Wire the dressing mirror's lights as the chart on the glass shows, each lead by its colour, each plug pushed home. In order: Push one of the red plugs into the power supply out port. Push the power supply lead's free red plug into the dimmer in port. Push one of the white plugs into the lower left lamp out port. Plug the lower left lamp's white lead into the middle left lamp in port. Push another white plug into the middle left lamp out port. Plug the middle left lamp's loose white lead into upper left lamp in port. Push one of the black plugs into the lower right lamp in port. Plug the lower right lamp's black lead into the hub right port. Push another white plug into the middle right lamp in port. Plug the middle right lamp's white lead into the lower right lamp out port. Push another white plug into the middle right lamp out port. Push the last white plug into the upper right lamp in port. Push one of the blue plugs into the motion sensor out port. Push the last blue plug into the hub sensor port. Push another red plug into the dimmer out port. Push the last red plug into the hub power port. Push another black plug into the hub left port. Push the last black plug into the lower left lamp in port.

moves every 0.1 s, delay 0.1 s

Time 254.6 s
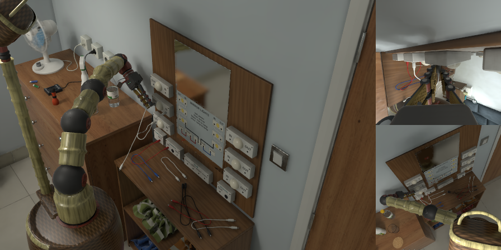C537 R446798695558563448541423451010e394738628

R499498497500500499514
hold
hold
hold
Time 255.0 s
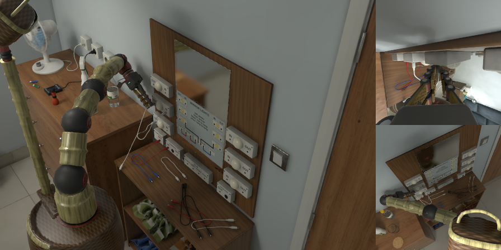C537 R446798695558563448540423451010e393737628

hold
hold
hold
hold
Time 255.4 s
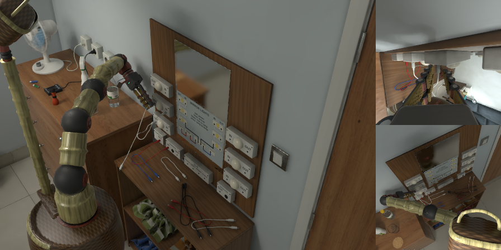C537 R446798695558563448540422451024e393737627

R498497498
R489492499
R477488500500499501500
R464491494498495504500
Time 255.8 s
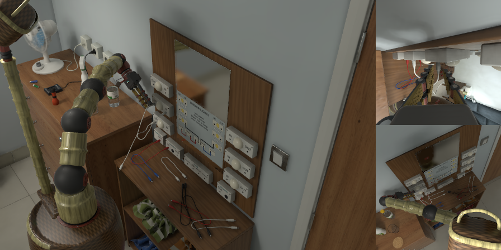C537 R443797695558563448540423451024e392737627

R458498485496490507506
R460504479494484510500
R466510477491479513500
R473514478489475515500
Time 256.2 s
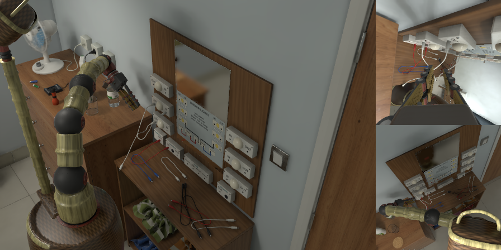C537 R426797690560566455557425466024e384727620

R477516479489473515500
R479516479488472514500
R480516479488471513500
R481517479488471512500
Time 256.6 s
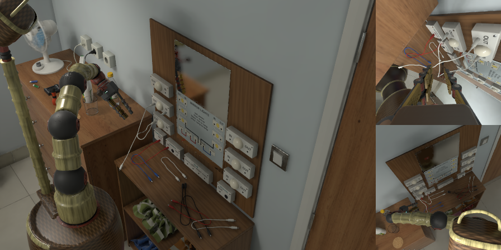C537 R416805681562571468577436508030e378717608

R483518479488471511500
R484520479488470510500
R485521479488469509500
R486522479487469507500
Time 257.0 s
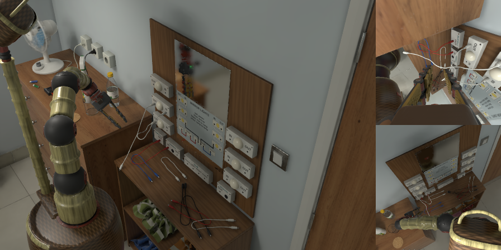C537 R409814673562576483571453552030e375710596

R488522480487469505500
R489523481488468504500
R491523482488468504500
R492524482488468502500
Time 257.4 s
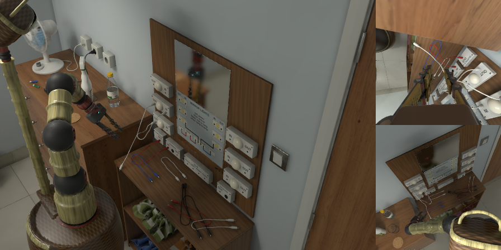C537 R404825665562579498539471587030e374706586

R493524483488467501500
R494525484488467499500
R496525485488467498500
R497527486489467497500
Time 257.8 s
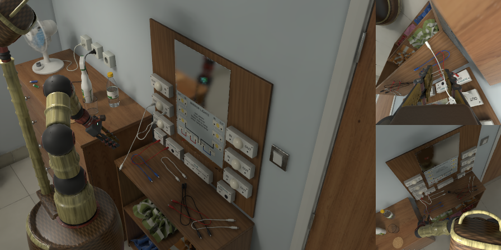C537 R401837658559579513492489599031e373705580

R498527488490468496500
R499529488491471495500
R501530489492475495500
R503531491495482496500
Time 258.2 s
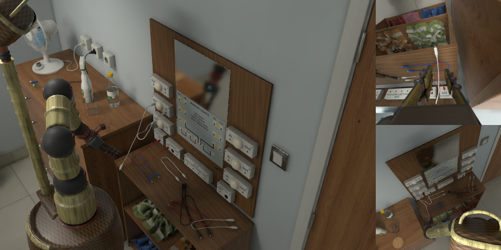C537 R400850654555579527449506586030e373707579

R505529494497490497500
R505522497499496499500
R505515499
R503507499
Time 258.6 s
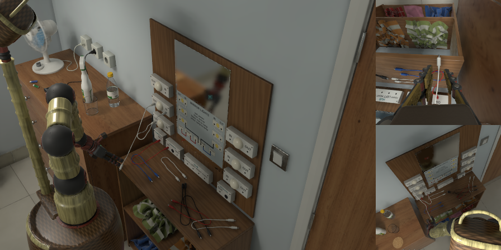C537 R402862652554578531438512577030e373715582

hold
hold
R500498498
R501499499500500500492
R502504500502502499500
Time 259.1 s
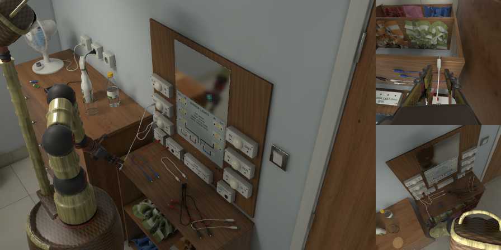C537 R403863652554578532438512578030e373717583

R504508502503503498500
R506511504503503498500
R507511505
R507510503501501499500
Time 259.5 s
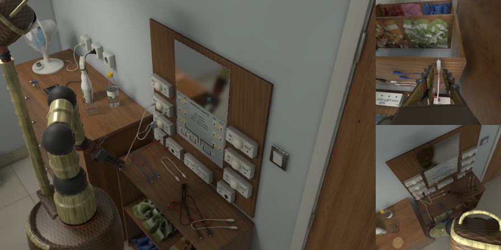C537 R404866654557576532441511580022e373721585

R506506502
hold
hold
hold
